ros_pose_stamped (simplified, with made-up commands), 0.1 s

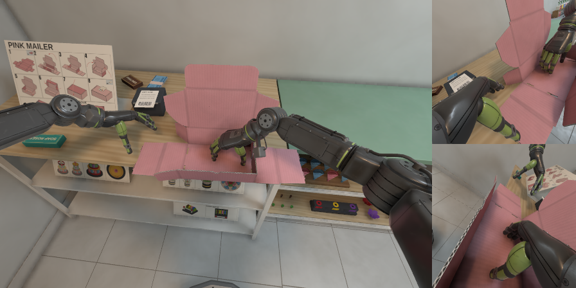R 526 19 16, 0 1 -100, 12 99 1, 83, tips 15 -3 124, 21 96 125, 4 94 125, -12 97 122, -28 97 106. L 532 312 81, -7 -39 -92, -90 42 -11, 96, tips 15 12 123, 21 -102 126, 4 -106 125, -12 -107 122, -28 -104 102. Base. Head 7 48. Camera 101 12 571, 66 8 -75, 12 -99 0
right_pose: {position: {x: 0.5255, y: 0.0188, z: 0.0164}, orientation: {x: 0.062, y: 0.998, z: 0.006, w: 0.002}}
right_gripper: {position: 0.0831}
right_thumb: {thumb_x: 0.0147, thumb_y: -0.0029, thumb_z: 0.1242}
right_index: {index_x: 0.0211, index_y: 0.0961, index_z: 0.1252}
right_middle: {middle_x: 0.0041, middle_y: 0.0944, middle_z: 0.1247}
right_ring: {ring_x: -0.0124, ring_y: 0.0966, ring_z: 0.1216}
right_little: {little_x: -0.0278, little_y: 0.0973, little_z: 0.1060}
left_pose: {position: {x: 0.5324, y: 0.3120, z: 0.0813}, orientation: {x: 0.517, y: -0.832, z: 0.151, w: 0.136}}
left_gripper: {position: 0.0960}
left_thumb: {thumb_x: 0.0150, thumb_y: 0.0121, thumb_z: 0.1230}
left_index: {index_x: 0.0206, index_y: -0.1015, index_z: 0.1255}
left_middle: {middle_x: 0.0041, middle_y: -0.1060, middle_z: 0.1253}
left_ring: {ring_x: -0.0125, ring_y: -0.1066, ring_z: 0.1218}
left_little: {little_x: -0.0277, little_y: -0.1040, little_z: 0.1020}
base: {forward: 0.0000, left: 0.0000, turn_left: 0.000}
head: {pan: 0.120, tilt: 0.840}

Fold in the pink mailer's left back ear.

right_pose: {position: {x: 0.5230, y: 0.0161, z: 0.0027}, orientation: {x: 0.066, y: 0.998, z: 0.000, w: -0.002}}
right_gripper: {position: 0.0834}
right_thumb: {thumb_x: 0.0147, thumb_y: -0.0026, thumb_z: 0.1243}
right_index: {index_x: 0.0210, index_y: 0.0956, index_z: 0.1250}
right_middle: {middle_x: 0.0040, middle_y: 0.0960, middle_z: 0.1254}
right_ring: {ring_x: -0.0124, ring_y: 0.0968, ring_z: 0.1216}
right_little: {little_x: -0.0278, little_y: 0.0974, little_z: 0.1060}
left_pose: {position: {x: 0.5327, y: 0.3119, z: 0.0814}, orientation: {x: 0.517, y: -0.831, z: 0.152, w: 0.136}}
left_thumb: {thumb_x: 0.0151, thumb_y: 0.0122, thumb_z: 0.1233}
left_index: {index_x: 0.0208, index_y: -0.1058, index_z: 0.1238}
left_middle: {middle_x: 0.0041, middle_y: -0.1062, middle_z: 0.1253}
left_ring: {ring_x: -0.0124, ring_y: -0.1066, ring_z: 0.1218}
base: {forward: -0.0001, left: 0.0000, turn_left: 0.000}
